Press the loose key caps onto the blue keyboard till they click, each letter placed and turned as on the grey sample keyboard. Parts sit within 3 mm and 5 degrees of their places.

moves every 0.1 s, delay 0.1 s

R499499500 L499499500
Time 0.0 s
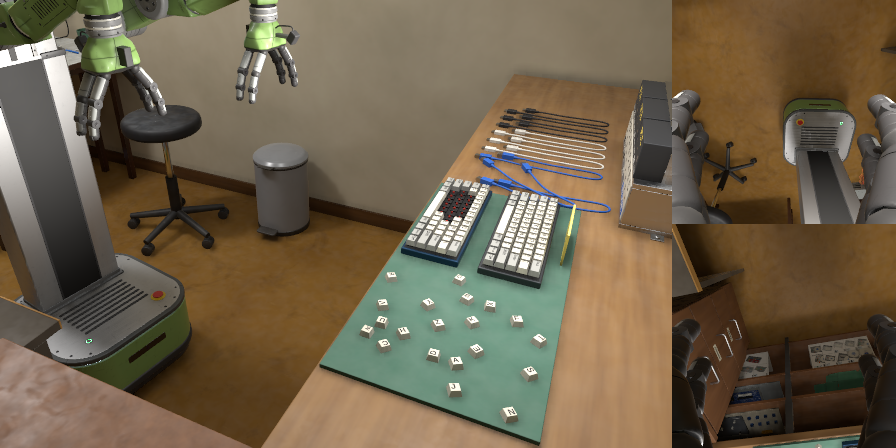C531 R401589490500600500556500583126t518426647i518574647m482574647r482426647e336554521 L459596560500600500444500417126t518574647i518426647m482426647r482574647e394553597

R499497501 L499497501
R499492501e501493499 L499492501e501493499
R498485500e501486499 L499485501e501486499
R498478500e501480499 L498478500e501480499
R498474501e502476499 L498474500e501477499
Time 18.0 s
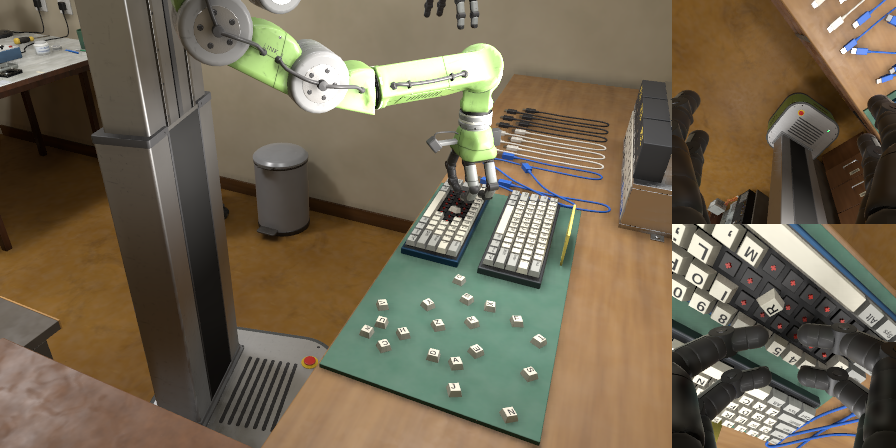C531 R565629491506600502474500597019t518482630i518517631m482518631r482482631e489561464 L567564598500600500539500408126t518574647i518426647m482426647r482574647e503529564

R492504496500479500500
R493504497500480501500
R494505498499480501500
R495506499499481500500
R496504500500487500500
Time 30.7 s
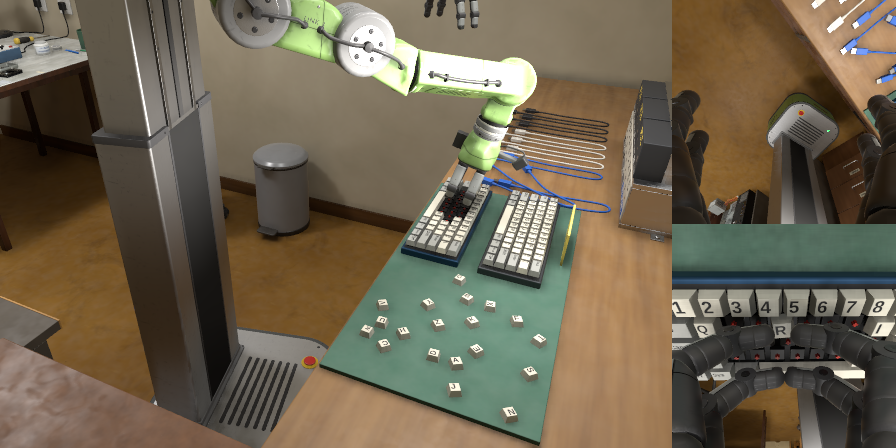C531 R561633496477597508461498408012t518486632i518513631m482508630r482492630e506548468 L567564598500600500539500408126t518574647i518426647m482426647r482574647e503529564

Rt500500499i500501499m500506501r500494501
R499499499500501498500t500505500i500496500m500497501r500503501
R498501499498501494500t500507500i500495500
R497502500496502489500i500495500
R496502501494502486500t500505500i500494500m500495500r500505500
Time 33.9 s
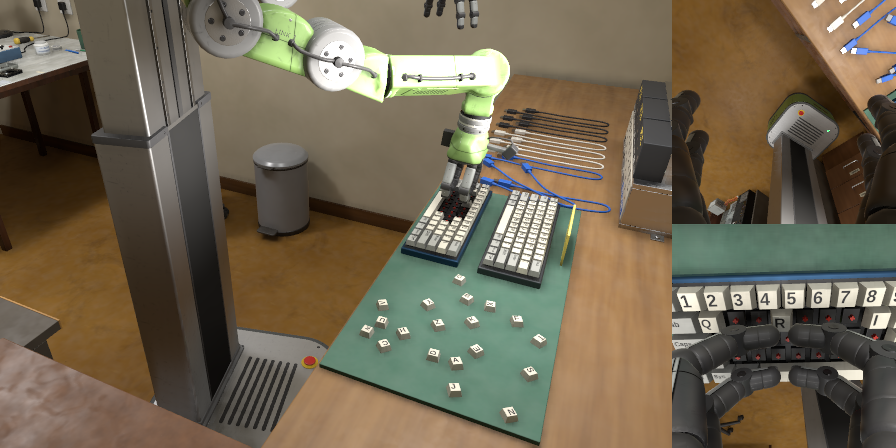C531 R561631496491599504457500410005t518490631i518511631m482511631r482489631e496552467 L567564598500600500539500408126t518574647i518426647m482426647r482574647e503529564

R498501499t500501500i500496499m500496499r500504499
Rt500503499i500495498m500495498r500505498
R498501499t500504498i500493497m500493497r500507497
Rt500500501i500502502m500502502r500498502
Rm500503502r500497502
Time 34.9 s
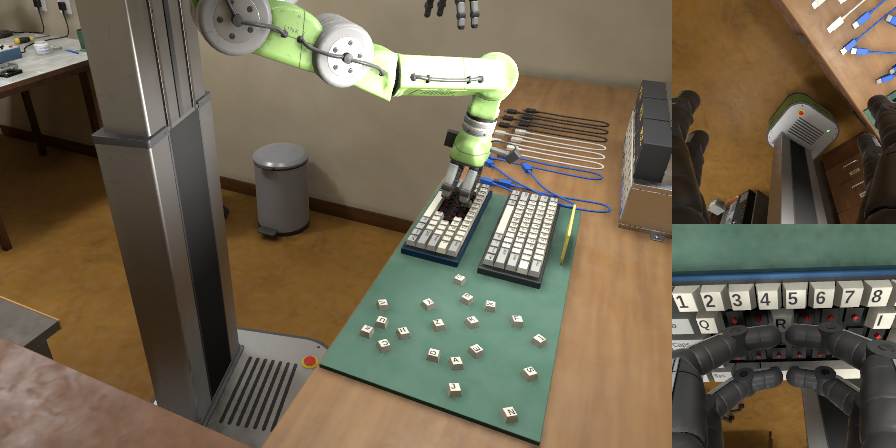C531 R561632496488599505457500410002t518491630i518509631m482509631r482491630e498552467 L567564598500600500539500408126t518574647i518426647m482426647r482574647e503529564

R499506500
R500512500
R499510499
R497506498
R497497498t500498502
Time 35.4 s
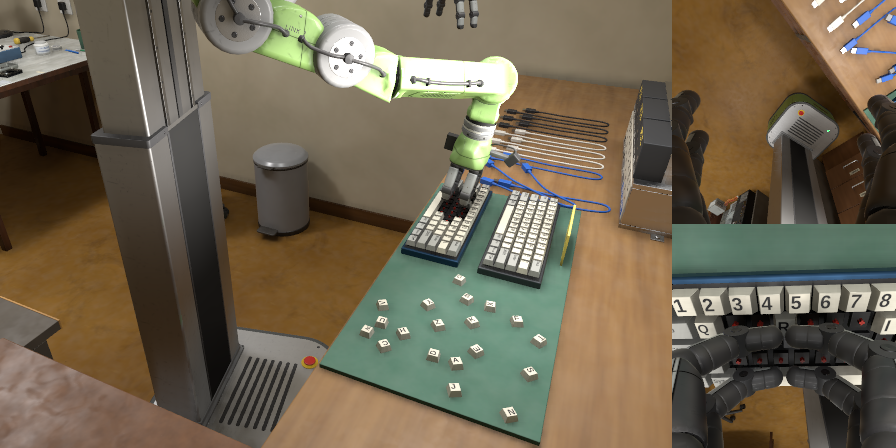C531 R561634497488599506457501410001t518492629i518509629m482509631r482491630e499552467 L567564598500600500539500408126t518574647i518426647m482426647r482574647e503529564

R498489498t500498503i500501503
R499488499t500499502
Ri500500501
Rt500501499i500500499
hold
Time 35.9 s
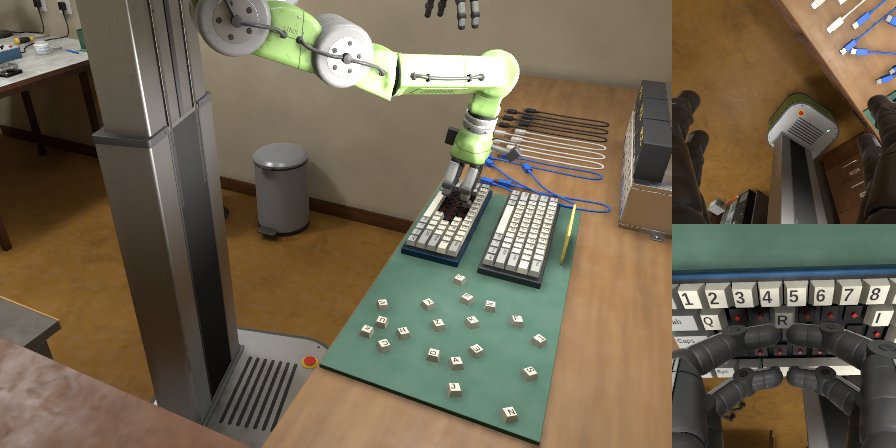C531 R561631497488599506457500410004t518490631i518510632m482509631r482491630e497552467 L567564598500600500539500408126t518574647i518426647m482426647r482574647e503529564

R498499497t500498499i500502499m500503500r500497500
R495497489500504499500t500492500i500508500m500508500r500492500
R491496477500508499500t500492500i500508500m500508500r500492500
R485497463499510499500
R481498453499510499500m500503500r500497500
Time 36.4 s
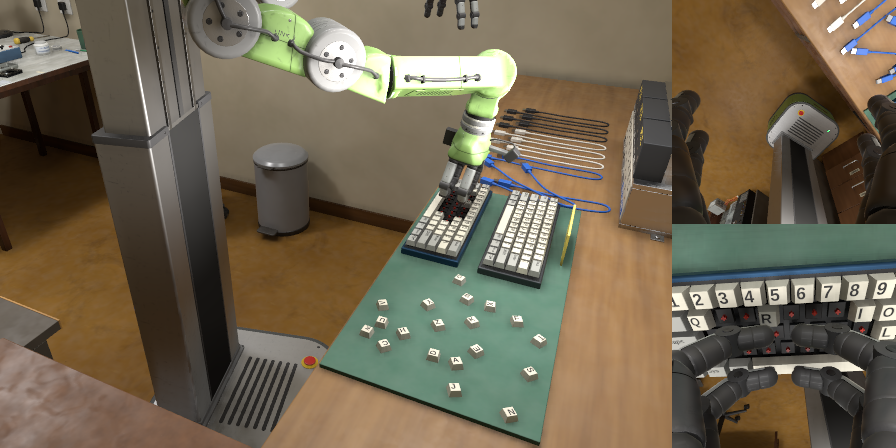C531 R559630492489599507452501412015t518484631i518515631m482515631r482485630e494553464 L567564598500600500539500408126t518574647i518426647m482426647r482574647e503529564

R478500449499510499500
R478502449499511499500
R479503449499511499500
R480503448498510499500
R480503448498510500500
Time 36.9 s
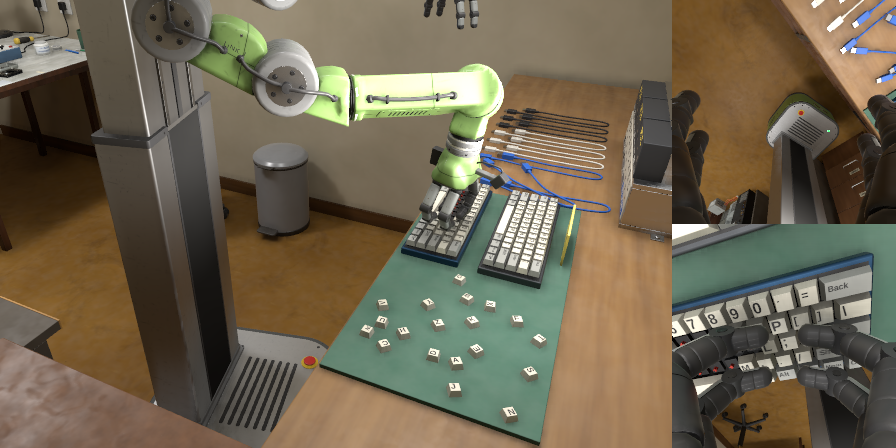C531 R549630467493599508436502423020t518482630i518518631m482518631r482483631e477559453 L567564598500600500539500408126t518574647i518426647m482426647r482574647e503529564

R479503448498510500500
R479502448498510500500
R479504448498510499500
R480510450498510499500
R481517454498510500500
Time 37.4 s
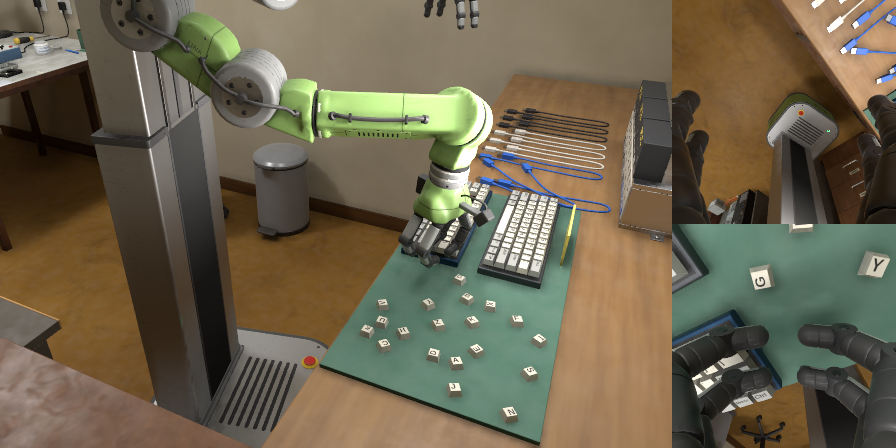C531 R539632440496600507424501436020t518482630i518518631m482518631r482482631e466561447 L567564598500600500539500408126t518574647i518426647m482426647r482574647e503529564

R486516464498510500500
R491512476498510499500
R496506488
R498502496499502500500
hold
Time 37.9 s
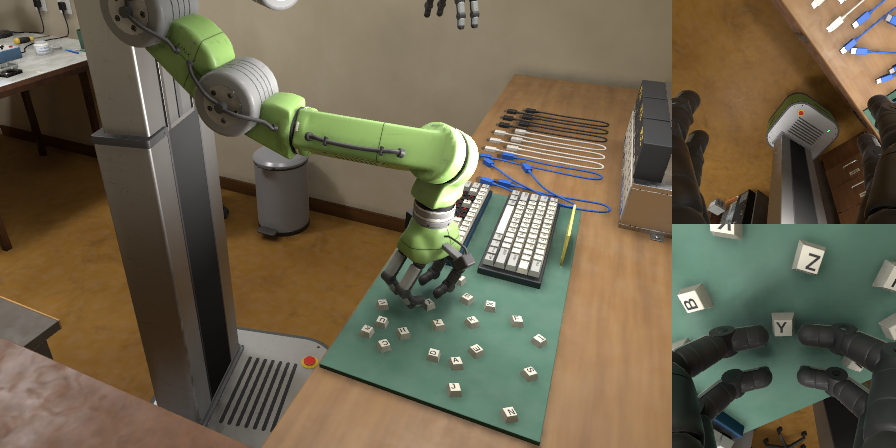C531 R533638424498600505414501449020t518482630i518518631m482518631r482482631e462563445 L567564598500600500539500408126t518574647i518426647m482426647r482574647e503529564

hold
hold
R499503500t500504500i500497500m500497500r500503500
R500506500t500506500i500495500m500495500r500505500
Rt500506500m500495500
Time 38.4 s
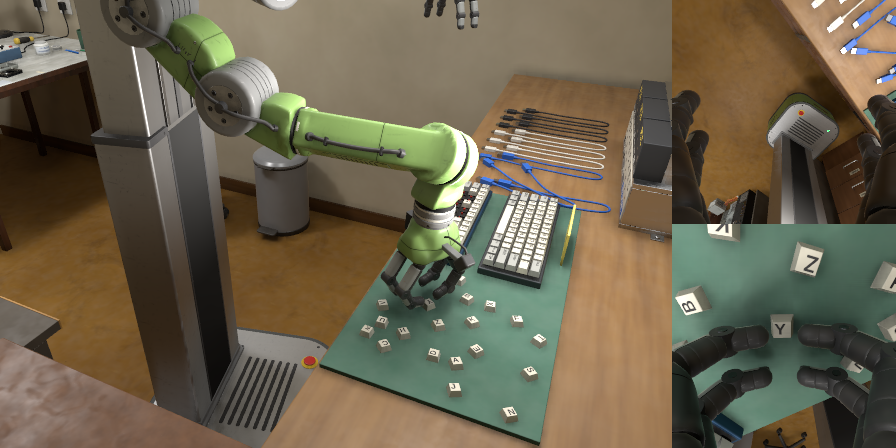C531 R533639424497600505414500449019t518483630i518517631m482517631r482483630e463563445 L567564598500600500539500408126t518574647i518426647m482426647r482574647e503529564

Rt500504500i500495500m500495500r500505500
Rt500500501i500499500m500495500r500505500
Rt500498500m500495500r500505500
Ri500500499m500495500r500505500
Rm500495500r500505500
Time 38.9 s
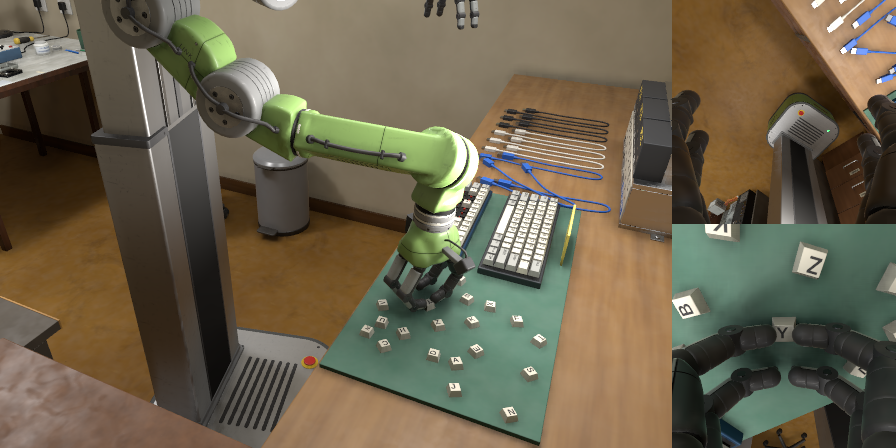C531 R534640424497600505414500449011t518487631i518514631m482510631r482490631e463563445 L567564598500600500539500408126t518574647i518426647m482426647r482574647e503529564

Rt500501499i500498499m500499499r500501499
R499500499t500504498i500494497m500497497r500503497
Ri500494498m500497497
Rr500503498
R499500500
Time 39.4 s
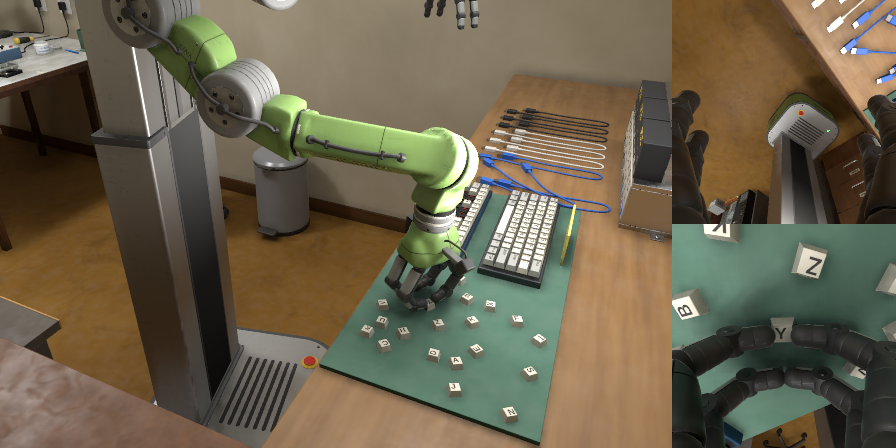C531 R534640424497600505414500449010t518487630i518513630m482507629r482493629e463563445 L567564598500600500539500408126t518574647i518426647m482426647r482574647e503529564

hold
R499497500
R499494500
R499492500
R499492499
R499495499
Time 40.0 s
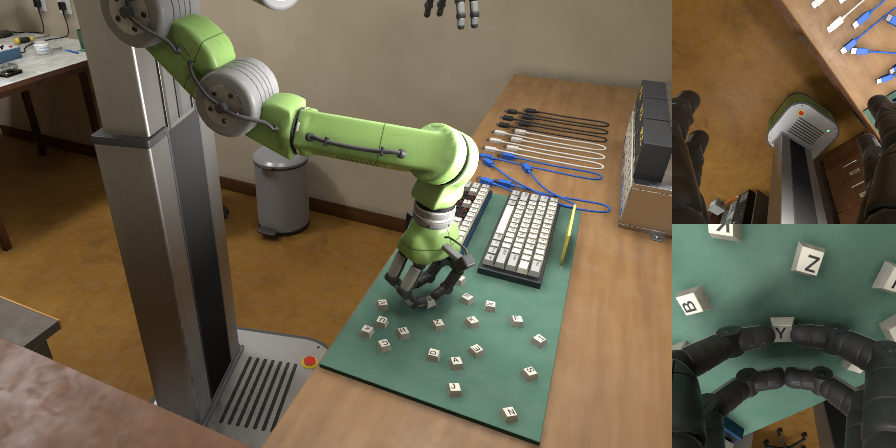C531 R534638424498600505414500449010t518487630i518513631m482506629r482493629e463563445 L567564598500600500539500408126t518574647i518426647m482426647r482574647e503529564

hold
hold
R502495509500496500500
R506491520500492500500
R511488532500490500500
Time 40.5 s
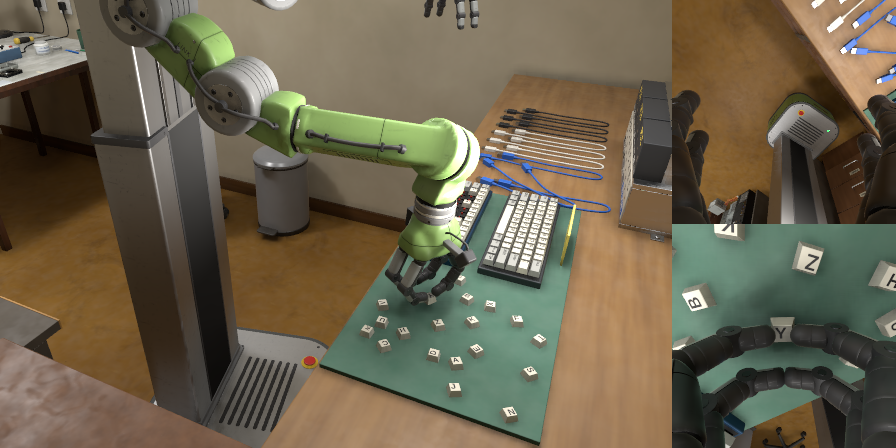C531 R534636426497600505415500447010t518487630i518513631m482506629r482494629e463563445 L567564598500600500539500408126t518574647i518426647m482426647r482574647e503529564

R514488540500490500500
R516489544500490500500
R516490545501490500500
R517492544501490500500
R516495544501490500500
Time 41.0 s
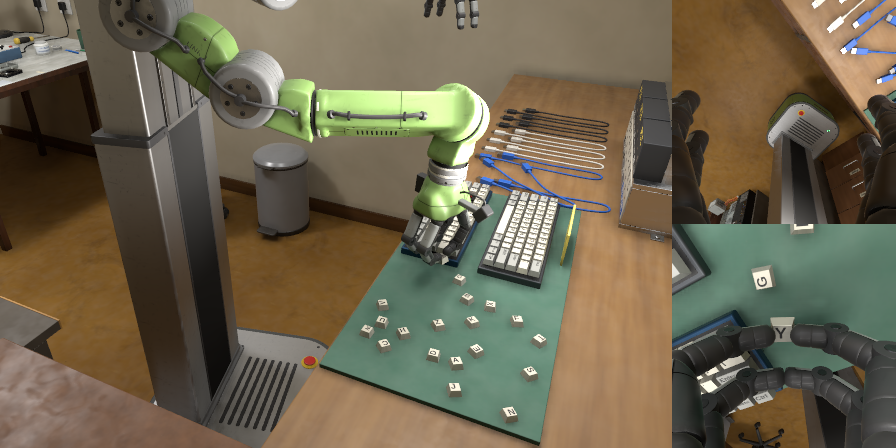C531 R541631446496600503426499433010t518487630i518513631m482506629r482494629e467561448 L567564598500600500539500408126t518574647i518426647m482426647r482574647e503529564

R516497544501490500500
R516497544501490500500
R516497544501490499500
R516497543501490499500
R515499542501490500500
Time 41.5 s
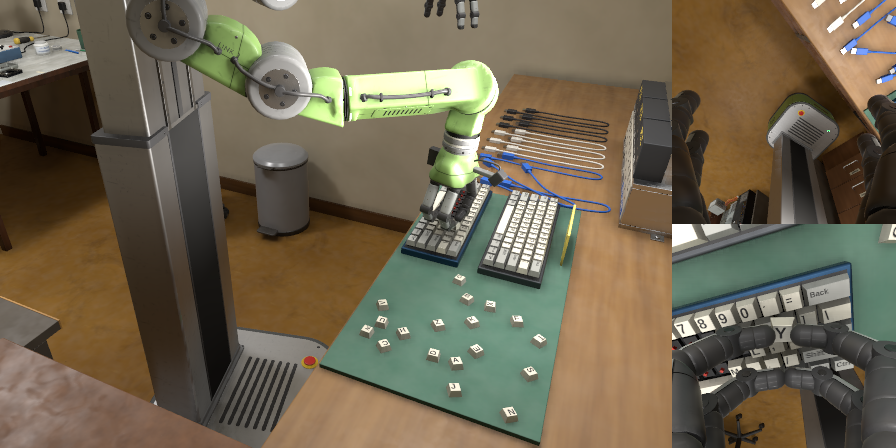C531 R550629469495600502440499420010t518487630i518513631m482506629r482494629e477559454 L567564598500600500539500408126t518574647i518426647m482426647r482574647e503529564

R515500539501489500500
R511502530501489499500
R507503519501491499500
R502509508501494500500
R500512502
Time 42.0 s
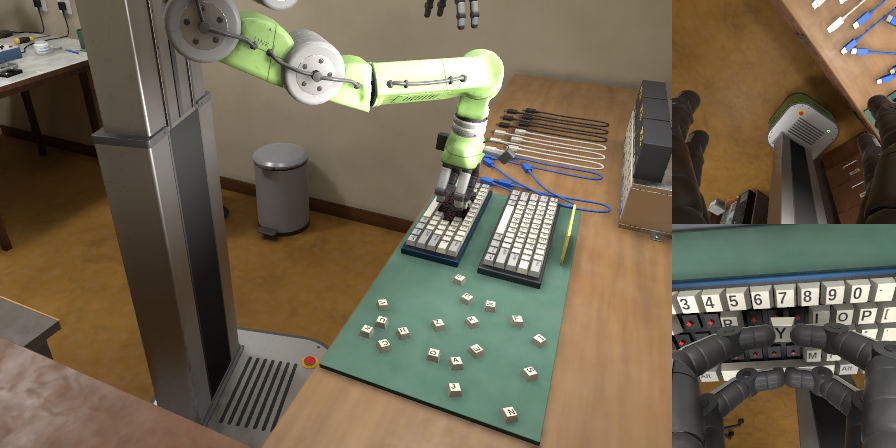C531 R557630487495600502455499411010t518487630i518513631m482506629r482494629e488557462 L567564598500600500539500408126t518574647i518426647m482426647r482574647e503529564

R498509499
R499503498
Re500493500
R499499499500500499500
hold
